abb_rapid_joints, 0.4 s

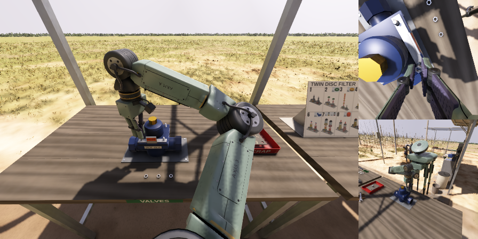R joints 36 107 -60 108 -63 111 -161, 597 150 155, 0 0 -100, -89 45 0, 11. Torso joints 559. Base. Camera 244 -1 465, 81 -1 -58, -1 -100 0
MoveAbsJ [35.8,106.5,-60.4,108.4,-63.2,110.9,-161.3], vmax, fine, tool0;
g_MoveTo 11.5;
Set_torso [558.7];
Set_base [0.0,0.0,0.0];

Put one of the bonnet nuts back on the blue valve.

MoveAbsJ [35.7,106.4,-60.7,108.6,-63.4,110.9,-161.5], vmax, fine, tool0;
g_MoveTo 7.0;
Set_base [-0.1,0.1,0.0];
